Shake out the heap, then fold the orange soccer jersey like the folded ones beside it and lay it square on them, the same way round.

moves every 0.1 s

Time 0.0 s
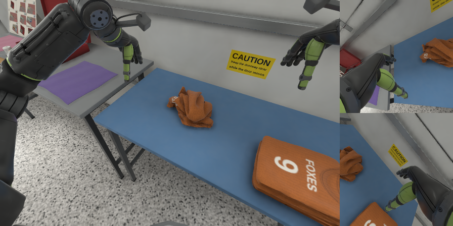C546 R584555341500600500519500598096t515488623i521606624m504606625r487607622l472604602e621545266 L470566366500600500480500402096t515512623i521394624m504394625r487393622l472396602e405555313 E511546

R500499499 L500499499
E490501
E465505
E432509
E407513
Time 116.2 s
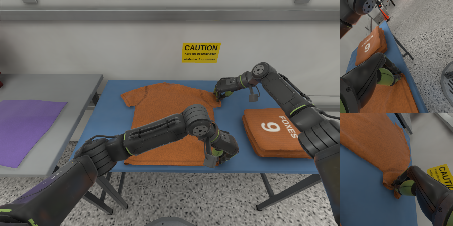C547 R562623389502596527404494528000t515548624i523552626m505545624r488547621l472549609e594578299 L543623310499600500400499498000t515462624i522449626m502453623r487453622l473451610e449598300 E500547

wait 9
R496500498 L498500500
R493495498499499500500 L496498500
R490490498 L495496499500499499500
R489486499500499499500t505532482i495477489m500494496 L494493499m502507497
R488484498500498499500t503525488i496481492m500496498 L493492499
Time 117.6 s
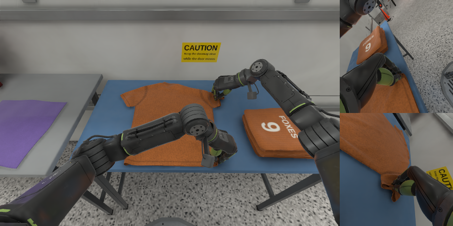C547 R558620388502597526404495527000t515548624i523552626m505545624r488547621l472549609e594577299 L541622310499600499400499497000t515461624i522449626m503453623r487453622l473451610e447598300 E500547

R487483498t502517493i496485494m499498499 L493491499
R487482499500498500500t501515494i496485494m499498499 L494491499
R486482499 L493491499i496524488
R484481499500498499500 L492490499
R482480499500498499500 L491489499
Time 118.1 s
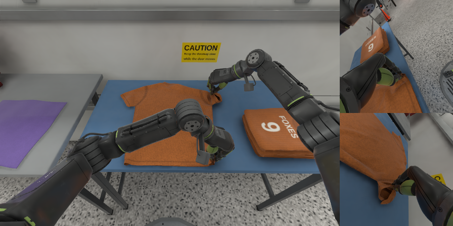C547 R551611388502597526403495524000t514548624i521554627m504545623r488547621l472549609e592573302 L538618310499600500400499497000t516461624i522449626m503454624r487453622l473451610e445597301 E500547

R480479498500498499500 L490489499t505460478
R477477498500498499500 L489488499
R475475498500497499500 L487487500
R473475498500497499500 L486487500m502507496
R473475498499497499500 L486487499t505459478i496525487m502508496
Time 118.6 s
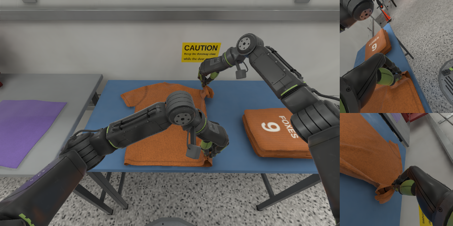C547 R539599388502597526402497520000t514548624i521554627m504545623r488547621l472549609e587568306 L532612310499600500400499497000t516461625i522449626m503454624r487453622l473451610e440595302 E500547

R472474498500497499500 L485486499
R471474499500497499500 L485486499
R471475498500497499500e481481510 L485486499
R471475498500497499500 L486486499
R473475498500497499500 L486487499
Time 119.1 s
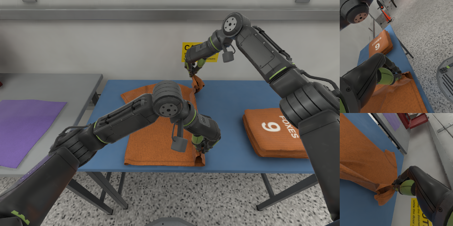C547 R524586388503597525401499514000t514548624i521554627m504545623r488547621l472549609e577559311 L525604310499600500400499497000t516460625i522448626m502453624r487453622l473451610e435592303 E500547

R474477498500497499500 L487488499
R476479498500498499500 L488489499
R479481498500498499500 L489490499500500500500
R483484498500498500500 L491491500
R489489499 L495494499
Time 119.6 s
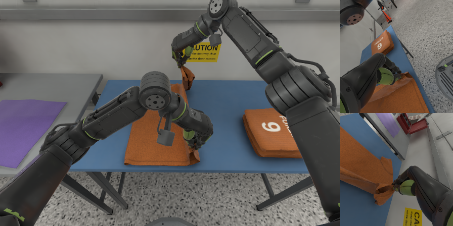C547 R512576387503597525400500510000t514548624i521554627m504545623r488547621l472549609e566551313 L519599310500600500400500497000t516460625i522448626m502453624r487453622l473451610e431590304 E500547

hold
hold
hold
hold
R500499498
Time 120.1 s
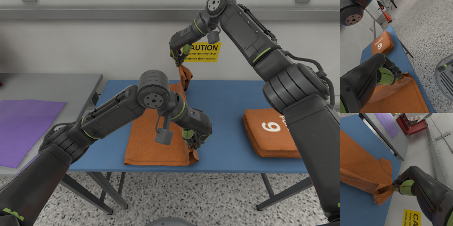C547 R511575388502597525400500509000t514548624i521554627m504545623r488547621l472549609e565550313 L518598310499600500400499497000t516460625i522448626m502453624r487453622l473451610e431589304 E500547

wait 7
L500499499
hold
R494501499501500499500 L498500499
R486503499 L495502499
R479505499502501500500 L492503499
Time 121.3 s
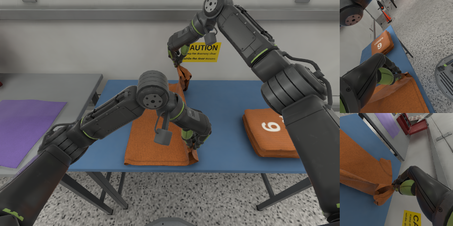C547 R508576388503597525400501509000t514548624i521554627m504545623r488547621l472549609e564551314 L517599310499600500400499497000t516460625i522448626m502453624r487453622l473451610e430590304 E500547

R476506499502502500500 L490503499
R474508498502502500500 L489503499
R473509499503502500500 L489504499
R473510499503502500500 L489504499
R474510498503502499500 L488504499
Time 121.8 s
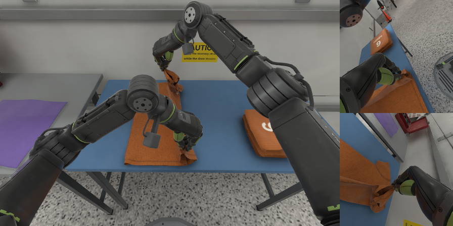C547 R495581388504596529401500513000t514548624i521554627m504545623r488547621l472549609e557554314 L512602310500600500400500497000t516460625i522448626m502453624r487453622l473451610e424591301 E500547

R474513498503502499500 L488504498
R473517498503503500500e487505499 L489505499
R473523498504504500500e487510499 L489505499
R473526497504504500500t503516493e486511499 L489504499
R473529497504504500500t503515494e486506499 L489504499501500499500
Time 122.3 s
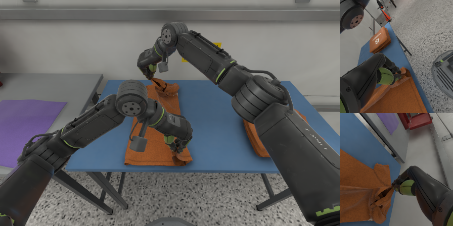C547 R480592388507594534402501519000t514548624i521554627m504545623r488547621l472549609e549558314 L506604310500600500400500497000t516460625i522448626m502453624r487453622l473451610e418593298 E500547

R475529497504505499500e484503499 L490504499
R477526497504505499500t503518492i498482493m500498499e484501498 L492503499500500500500
R480523497504504500500t503520490i498481492e484501499 L493502499
R488514498t503518492i499482493 L496502499
R496505498t503515494i500483494
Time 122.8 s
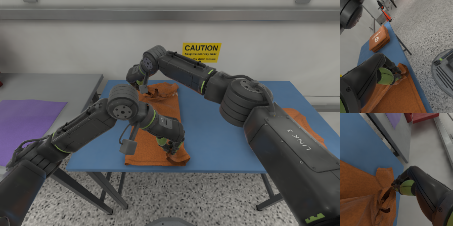C547 R469605387511591539403501526000t515549624i523554627m504545623r488547621l472549609e542559313 L501607310501600500400501497000t516460625i522448626m502453624r487453622l473451610e414594295 E500547

L501499499
hold
hold
hold
hold
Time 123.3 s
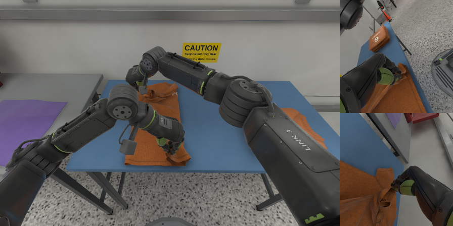C547 R469606387511591539403500526000t515548624i524552626m504545623r488547621l472549609e542559313 L501607310501600500400501497000t516460625i522448626m502453624r487453622l473451610e413594295 E500547

R502499499
hold
hold
hold
hold
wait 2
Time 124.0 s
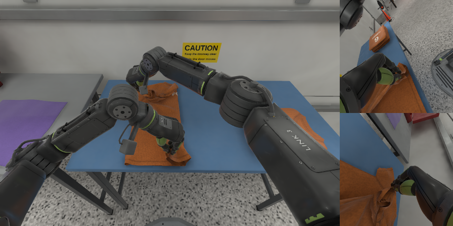C547 R469606387511591539403500526000t515548624i524552626m504545623r488547621l472549609e542559313 L501607310501600500400501497000t516460625i522448626m502453624r487453622l473451610e414594295 E500547

R509489499499499500500 L504497499
R517479500498498500500 L507495499
R523471501497497501500t502517492i496484494 L509494499
R525469501496497501500t502515493i496486494 L510494499
R526468500496497501500t502517492i495486494 L511492499
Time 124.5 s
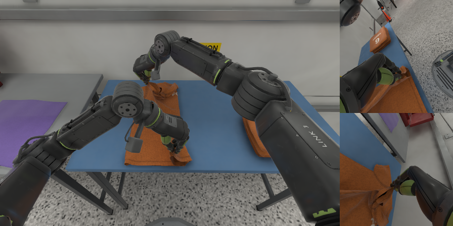C547 R479594388508593535402500522000t514549623i525549625m504546623r488547621l472549609e549555314 L505604310500600500400500497000t516460625i522448626m502453624r487453622l473451610e417594297 E500547

R527469500496497501500t502515493i494489495 L511492499
R529472500496497500500t504518492i496486494m501497499 L512492499
R530477500496498500500t504516493i497486494m501497499 L512492499
R531481500497500501500t503514494i496487495m501498499e518491500 L512492499
R532484500497500501500i493491496e519491499 L512493499
